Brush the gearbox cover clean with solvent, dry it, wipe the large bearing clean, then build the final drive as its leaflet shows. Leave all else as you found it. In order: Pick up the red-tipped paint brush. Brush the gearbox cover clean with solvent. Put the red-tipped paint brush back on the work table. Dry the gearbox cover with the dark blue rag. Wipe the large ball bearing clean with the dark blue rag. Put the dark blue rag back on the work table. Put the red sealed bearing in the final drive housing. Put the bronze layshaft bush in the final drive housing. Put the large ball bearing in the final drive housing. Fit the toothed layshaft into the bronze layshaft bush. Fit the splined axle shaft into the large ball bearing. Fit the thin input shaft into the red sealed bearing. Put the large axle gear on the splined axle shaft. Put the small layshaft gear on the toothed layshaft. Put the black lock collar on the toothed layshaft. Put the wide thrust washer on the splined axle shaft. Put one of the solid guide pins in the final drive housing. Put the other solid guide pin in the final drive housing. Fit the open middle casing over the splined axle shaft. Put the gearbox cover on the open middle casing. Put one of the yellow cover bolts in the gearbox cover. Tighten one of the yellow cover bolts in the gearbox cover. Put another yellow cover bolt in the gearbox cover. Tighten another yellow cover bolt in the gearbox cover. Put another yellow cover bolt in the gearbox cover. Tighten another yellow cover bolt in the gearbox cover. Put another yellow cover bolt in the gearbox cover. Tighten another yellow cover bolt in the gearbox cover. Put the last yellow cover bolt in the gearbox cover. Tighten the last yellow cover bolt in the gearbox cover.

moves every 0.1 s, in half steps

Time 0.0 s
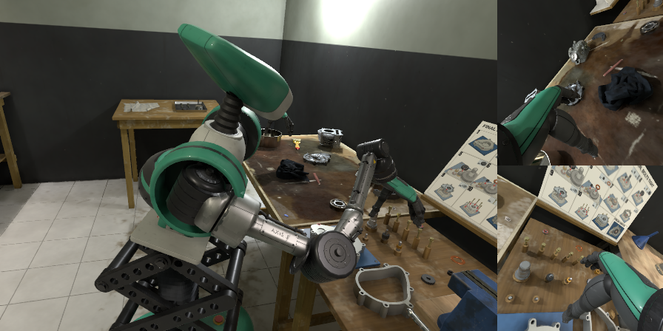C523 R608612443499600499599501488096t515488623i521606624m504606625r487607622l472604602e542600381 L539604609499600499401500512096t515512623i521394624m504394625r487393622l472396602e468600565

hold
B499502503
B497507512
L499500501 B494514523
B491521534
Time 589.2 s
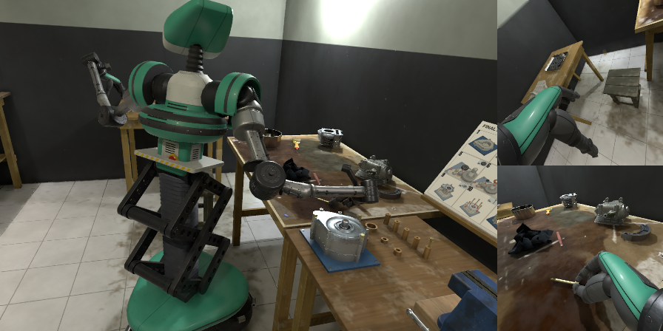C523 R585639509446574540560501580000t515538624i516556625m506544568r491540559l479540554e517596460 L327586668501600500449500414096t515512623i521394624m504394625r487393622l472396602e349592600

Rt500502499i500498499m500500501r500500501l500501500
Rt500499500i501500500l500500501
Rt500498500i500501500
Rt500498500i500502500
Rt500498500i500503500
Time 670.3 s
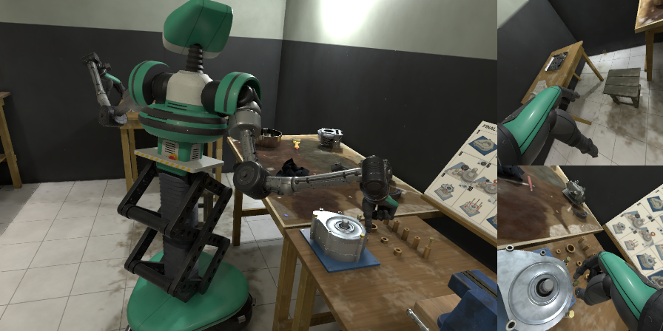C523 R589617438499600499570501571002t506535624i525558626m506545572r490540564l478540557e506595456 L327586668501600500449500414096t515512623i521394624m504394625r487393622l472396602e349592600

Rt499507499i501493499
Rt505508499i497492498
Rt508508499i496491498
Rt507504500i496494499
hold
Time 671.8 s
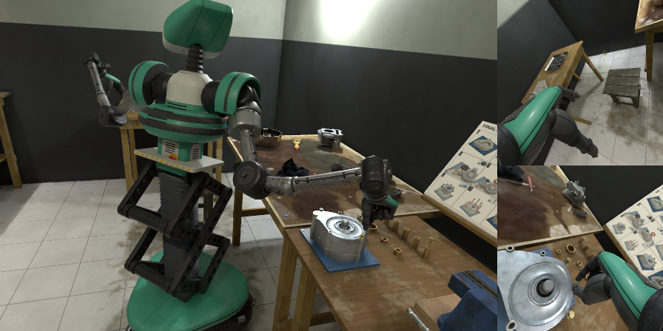C523 R589617438499600499570501571002t517535624i516559626m506545572r490540564l478540557e506595456 L327586668501600500449500414096t515512623i521394624m504394625r487393622l472396602e349592600

Rt496495500i502504500
Rt492500500i507500500
Rt489503500i509497500
Rt490505500i508495500
Rt496506500i503494500
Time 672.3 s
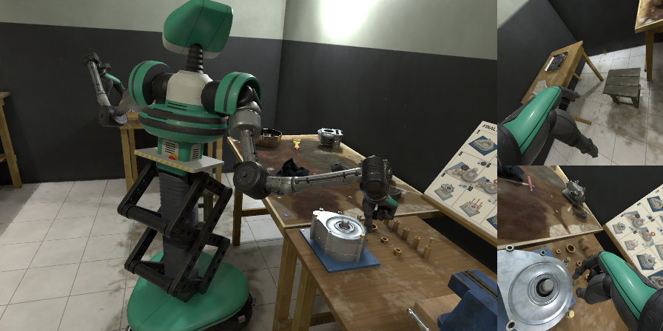C523 R589617438499600499570501571001t504536624i526557626m506545572r490540564l478540557e506595456 L327586668501600500449500414096t515512623i521394624m504394625r487393622l472396602e349592600

Rt503508499i498492498
Rt508509499i496491498
R500500500t508505499i496493498
Ri497494498
Rt506504499
Rt507504499i497494498
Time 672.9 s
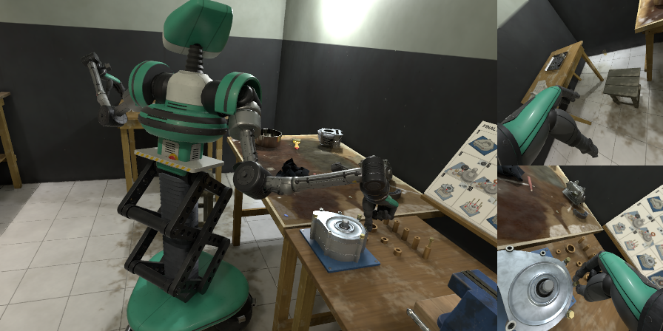C523 R589617438499600499570501571000t508540624i523554626m506545572r490540564l478540557e507595456 L327586668501600500449500414096t515512623i521394624m504394625r487393622l472396602e349592600

Rt508504499
Rt506503498i497497498
Rt505504498i497496498
Rt505505498
hold
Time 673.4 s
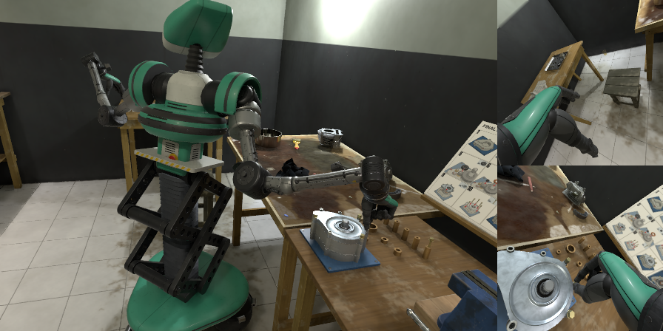C523 R589616438499600500570501571000t516540623i518554625m506545572r490540564l478540557e506595456 L327586668501600500449500414096t515512623i521394624m504394625r487393622l472396602e349592600

Rt500497501i498503501
Rt499494501i498506501
Rt499492500i498507500
Rt498494500i501504499
Rt494497500i505502500
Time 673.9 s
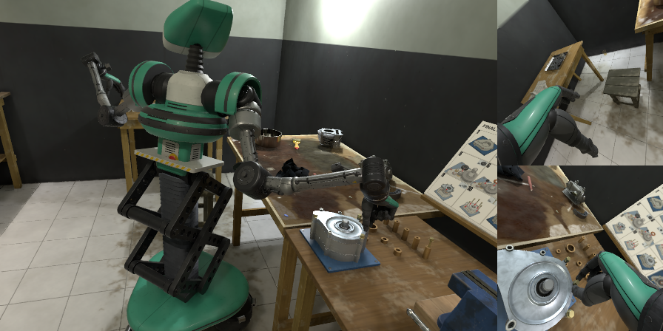C523 R589617438499600499570501571005t516533624i516560626m506545572r490540564l478540557e507595456 L328586668501600500449500414096t515512623i521394624m504394625r487393622l472396602e349592600

Rt490502500i509498500
Rt490505500i510495500
Rt494506500i505494500
Rt501507500i500494499
Rt506508499i496492498
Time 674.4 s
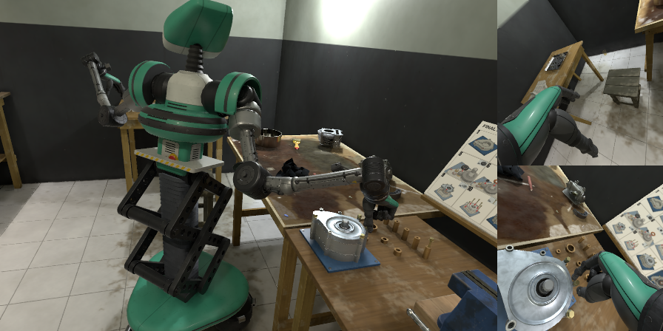C523 R589617438499600499570501571000t505538624i526555626m506545572r490540564l478540557e506595456 L327586668501600500449500414096t515512623i521394624m504394625r487393622l472396602e349592600

Rt507508499i495491498
Rt507504499i497494498
Ri497495498
Rt505502499
Rt505502499i497497499
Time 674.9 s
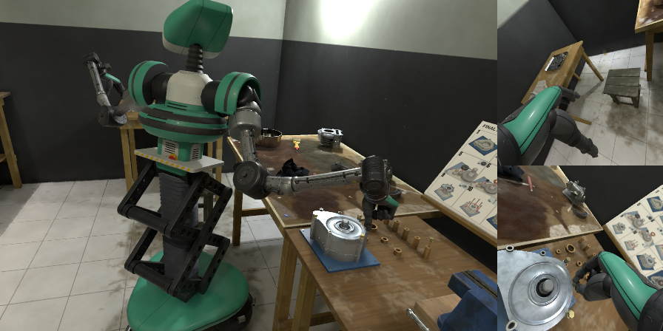C523 R589616438499600499570501571000t511541624i522552625m506545572r490540564l478540557e506595456 L327586668501600500449500414096t515512623i521394624m504394625r487393622l472396602e349592600

Rt505503498i497497498
Rt505504498i497496498
Rt506504498
hold
Rt503506498i499495498
